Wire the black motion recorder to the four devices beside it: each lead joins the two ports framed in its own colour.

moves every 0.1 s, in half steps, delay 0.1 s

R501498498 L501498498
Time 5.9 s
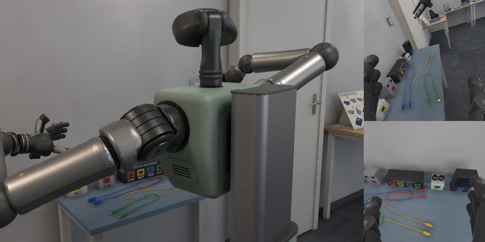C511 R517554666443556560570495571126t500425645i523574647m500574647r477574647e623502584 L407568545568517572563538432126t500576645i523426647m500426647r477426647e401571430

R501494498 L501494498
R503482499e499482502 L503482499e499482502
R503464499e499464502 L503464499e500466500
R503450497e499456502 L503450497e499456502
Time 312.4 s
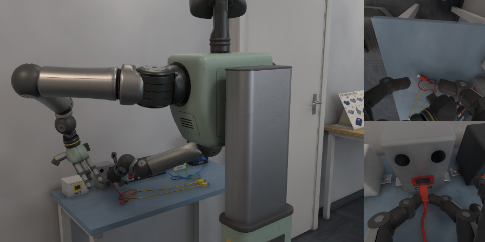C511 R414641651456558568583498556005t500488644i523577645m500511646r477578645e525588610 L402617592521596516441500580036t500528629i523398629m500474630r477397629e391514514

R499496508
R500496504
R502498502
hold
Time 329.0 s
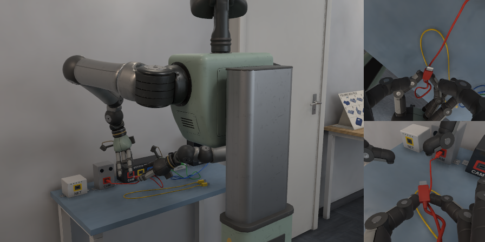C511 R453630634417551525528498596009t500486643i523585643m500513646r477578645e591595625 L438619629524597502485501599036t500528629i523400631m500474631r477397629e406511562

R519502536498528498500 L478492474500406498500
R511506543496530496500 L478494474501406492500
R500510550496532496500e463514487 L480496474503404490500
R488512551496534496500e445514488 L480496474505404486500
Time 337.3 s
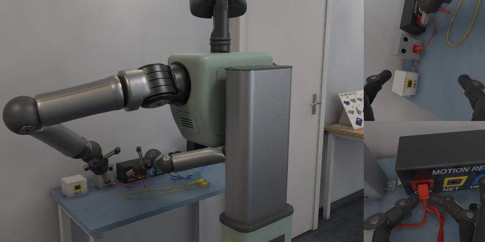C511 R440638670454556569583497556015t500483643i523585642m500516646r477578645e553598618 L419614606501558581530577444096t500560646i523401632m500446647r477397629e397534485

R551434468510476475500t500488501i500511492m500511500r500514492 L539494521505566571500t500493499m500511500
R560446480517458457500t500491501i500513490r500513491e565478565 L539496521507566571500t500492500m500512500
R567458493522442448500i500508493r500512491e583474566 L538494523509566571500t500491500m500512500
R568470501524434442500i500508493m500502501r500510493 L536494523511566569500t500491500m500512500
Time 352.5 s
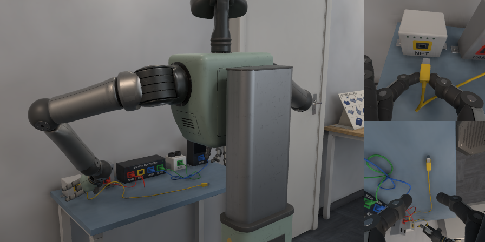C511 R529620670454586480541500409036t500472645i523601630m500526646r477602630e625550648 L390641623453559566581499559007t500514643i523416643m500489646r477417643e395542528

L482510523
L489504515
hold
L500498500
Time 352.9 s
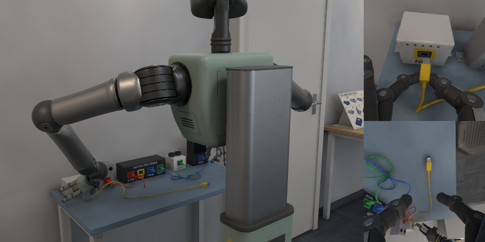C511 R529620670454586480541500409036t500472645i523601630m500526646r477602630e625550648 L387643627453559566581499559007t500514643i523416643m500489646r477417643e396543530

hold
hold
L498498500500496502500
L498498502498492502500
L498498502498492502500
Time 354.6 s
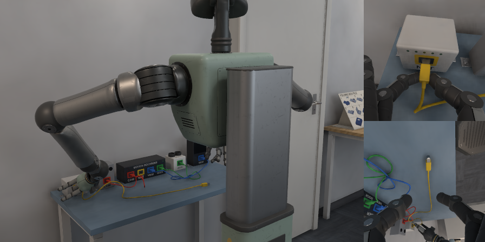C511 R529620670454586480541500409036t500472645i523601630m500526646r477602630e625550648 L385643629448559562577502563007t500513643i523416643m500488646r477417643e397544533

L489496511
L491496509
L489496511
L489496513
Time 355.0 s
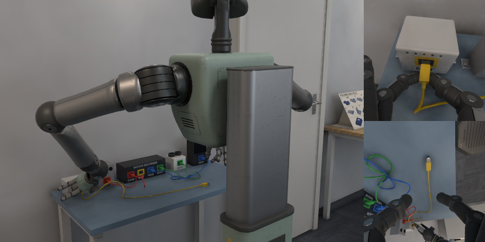C511 R529620670454586480541500409036t500472645i523601630m500526646r477602630e624550648 L384643630448560562578502563007t500513643i523416643m500488646r477417643e397544534

L487496515
L485496517
L485494519
hold
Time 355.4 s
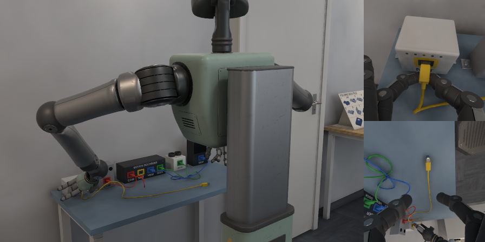C511 R529620670454586480541500409036t500472645i523601630m500526646r477602630e624551648 L384643630448560561578502563007t500513643i523416643m500488646r477417643e397545534

hold
L485496519
L483494519
L487496515
L485496517
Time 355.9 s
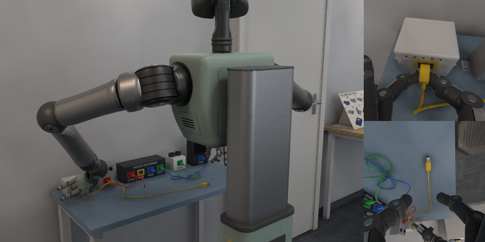C511 R529620670454586480541500409036t500472645i523601630m500526646r477602630e624551648 L384643631448560561578502563007t500513643i523416643m500488646r477417643e397545535

hold
hold
hold
L489496511
L494496504
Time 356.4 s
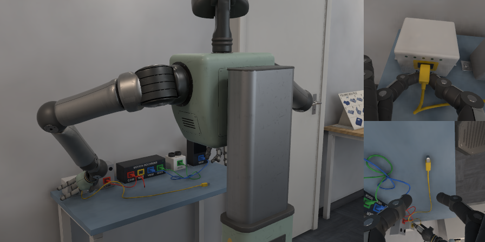C511 R529620670454586480541500409036t500472645i523601630m500526646r477602630e624551648 L384643631448560561577502563007t500513643i523416643m500488646r477417643e397545535

L498496500
L500496498
L502496496
L504496494
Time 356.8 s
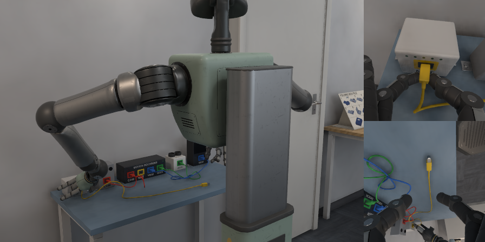C511 R529621670454586480541500409036t500472645i523601630m500526646r477602630e625550648 L384643631448559562577502563007t500513643i523416643m500489646r477417643e397544534

hold
hold
R499514492t500499500m500501500 Lt500481491i500498499m500532482r500497498
R495534486500502500500 Lt500499500i500499500m500501500r500499500
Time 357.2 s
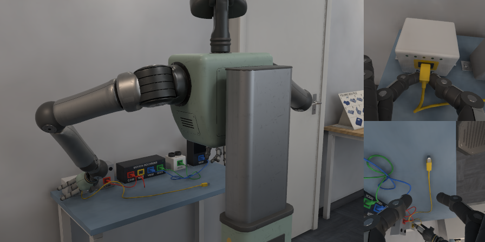C511 R529621670454586480541500409036t500472645i523601630m500526646r477602630e625551647 L384643631448559562577502563007t500514643i523416643m500489646r477417643e397544534

R490560477500504500500 Lt500501500m500500501
R486578475502504500500t500499500 Lm500500499
R488578477 L507488488t500500499i500501500m500501499
R493564485500502498500 L515476481t500501500i500499500m500500499
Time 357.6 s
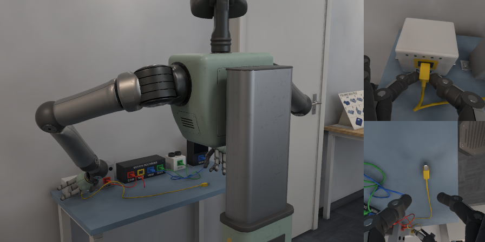C511 R526635666454586481539500408038t500471645i523601630m500527646r477602630e622558645 L384643630448559562577502563012t500516644i523415643m500485647r477416643e397544533

R498544494 L528460472502502498500t500506500i500497498m500495499r500496497
R500526496 L544448471502504496500t500511501i500489493m500489499r500489493
L568448481503512490500t500514501i500488492m500487500
L586452498505520486500i500490493m500490500r500489492
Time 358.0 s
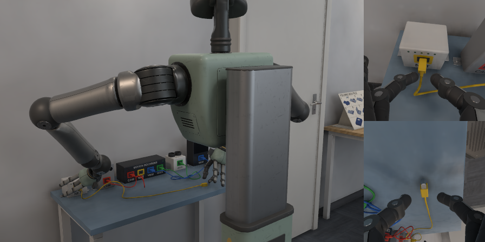C511 R526644665454587481538499408038t500471645i523601630m500527646r477602630e621562644 L392634625451560564579499561025t500522644i523410639m500479646r477410639e394538526

L594458509505522482500i500494495r500492493
R500500500 L601462516507526481500t500503500i500495496r500493494
L601464518507526481500r500494495
L599462517507526481500
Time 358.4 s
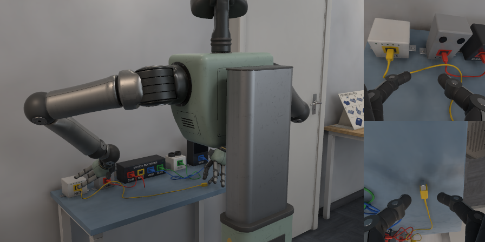C511 R526644665454587481538500408038t500471645i523601630m500527646r477602630e621562644 L413625628471562573587486546040t500530644i523403634m500472646r477400632e393535524

L601462518507526481500i500496496e499486514
L603464516505528480500i500497497
L601464518505526480500i500497497
L601464518507526481500i500497498
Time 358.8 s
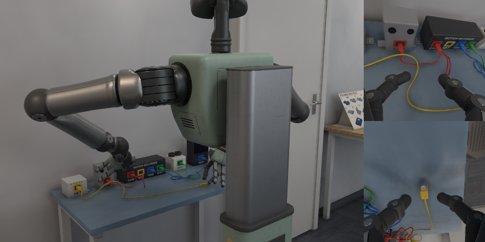C511 R526644665454587481538500408038t500471645i523601630m500527646r477602630e621562644 L436617633495561579592471528040t500530644i523401632m500472646r477397629e393533527

L603464518508526479500
L599464517508526479500i500497497
L601464518505528480500e507496539
L595466517505526482500e509498541
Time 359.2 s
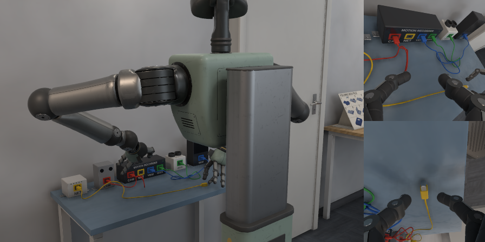C511 R526644665454587481538500408038t500471645i523601630m500527646r477602630e621562644 L458610637519555581589456509040t500530644i523398630m500472646r477397629e394533533

L575472514505520484500e509500535
L550482508505512490500
L522490502502506494500
hold
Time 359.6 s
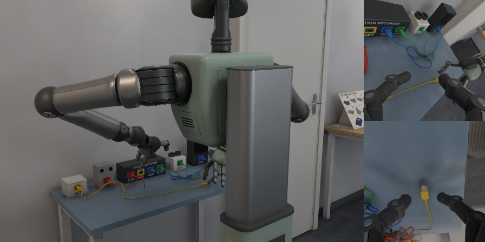C511 R526644665454587481538500408038t500471645i523601630m500527646r477602630e621562644 L473605640534550579585448496040t500530644i523397629m500472646r477397629e396534538

hold
hold
R498504496t500502500i500501499m500499500
R494512496502500502500t500505500m500496500
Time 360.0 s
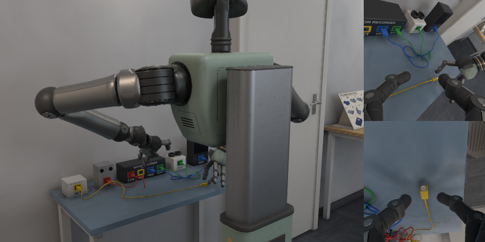C511 R526644665454587481538500408038t500471645i523601630m500527646r477602630e621562644 L473605640535550579585447496040t500530644i523397629m500472646r477397629e396534538

R494518494
R494518494t500505500m500496500
R496512496500502500500t500505500m500496500
R498506498t500505500m500496500
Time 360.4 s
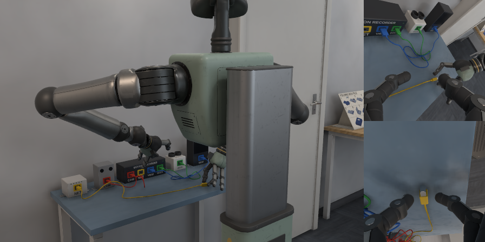C511 R524648664453586481538501408029t500476645i523601631m500523646r477602630e620564643 L473605640535550579585447496040t500530644i523397629m500472646r477397629e396534538

Rt500505500m500496500
R500502496t500505500m500496500
Rt500505500m500496500
Rt500505500m500496500
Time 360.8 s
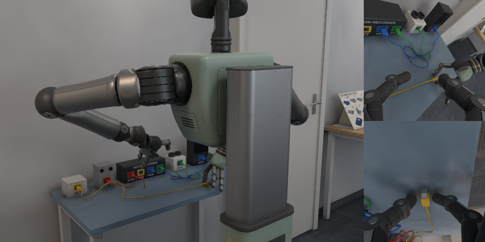C511 R524648665453586482537501407020t500480645i523601631m500518646r477602630e620564643 L473605640535550579585447496040t500530644i523397629m500472646r477397629e396534538

Rt500505500m500496500
Rt500505500m500496501
R502492494t500505500m500496501
R502480494t500505500m500495500
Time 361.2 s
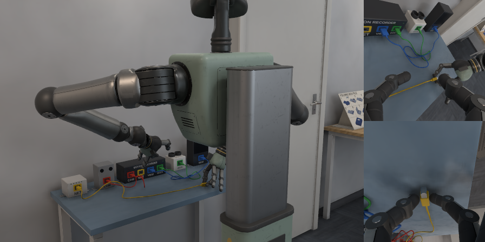C511 R524648664453586482537501407012t500485645i523601631m500514647r477602630e620564643 L473605640535550579585447496040t500530644i523397629m500472646r477397629e396534538

R498462498500498502500t500502499m500495498
R494446498504496504500t500508496i500499500m500486493r500497503
R486444497509488511500t500513494i500496503m500478489r500494505
R476450494513478517500t500516492i500494505m500477488
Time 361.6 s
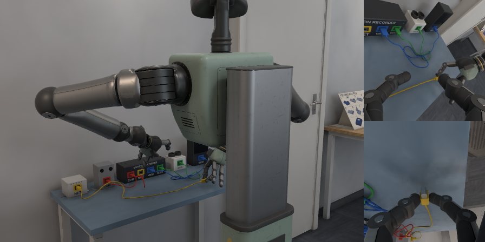C511 R523640664452586482540503408008t500486645i523599633m500512646r477601631e622560644 L473605640535550579585447496040t500530644i523397629m500472646r477397629e396534538

R468460496516470523500i500495504m500477489r500494505
R464468495518468527500t500515493i500496503r500494505
R462472495520468528500r500493505
R462472495520468528500i500497502
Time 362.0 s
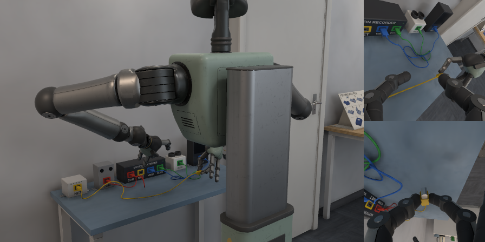C511 R516631663441579481556523421007t500487644i523592638m500512646r477594637e623559644 L473605640535550579585447496040t500530644i523397629m500472646r477397629e396534538

R462472495520468528500 L504498500
R462472495520466530500i500498501r500496503 L508500503
R462472495520466530500r500495503 L513502509
R464472495520468528500i500498501r500496502 L517504513
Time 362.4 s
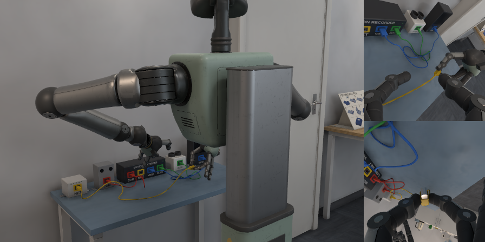C511 R507625663431568476566546441007t500487644i523589640m500512646r477589640e621560645 L474605641535550579585447496040t500530644i523397629m500472646r477397629e396534540

R462472497520468528500i500496502r500500499 L519504513
R462472495520468528500i500496502m500477488r500499500 L519504513
R462472495520468528500i500496502r500496502 L521504514500502500500
R462470495520466528500i500496502r500494503 L519504513
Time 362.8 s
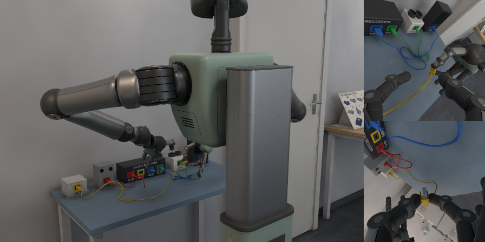C511 R499620662425558468566567466007t500487644i523585642m500512646r477585642e616562647 L478606645535550579585447496040t500530644i523397629m500472646r477397629e399536545

R462472495520466528500 L517508513
R462472497518470527500i500496502r500496502 L515512513
R472480496515476519500 L511510509
R482486495511484513500 L506506506
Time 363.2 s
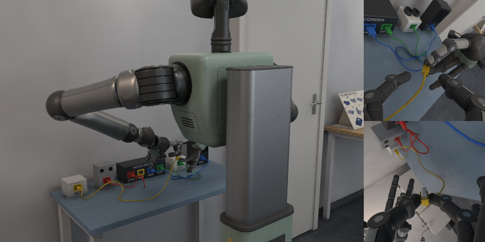C511 R491614662423548457556583491007t500487644i523581644m500512646r477579645e608564651 L482608648536550579585447495040t500530644i523397629m500472646r477397629e401539549

R490490497506492506500
R498496496i500498501r500499500 L502500498
hold
hold
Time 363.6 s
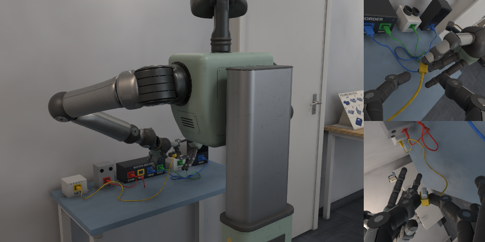C511 R490612661424546455553585497007t500487644i523579645m500512646r477578645e606563652 L482609649536550579585447495040t500530644i523397629m500472646r477397629e401539550

L504506506504506504500t500499500m500501500
L507514517508510507500t500496500m500504500
L508518521508510507500
L511520517504508504500t500496500m500504500
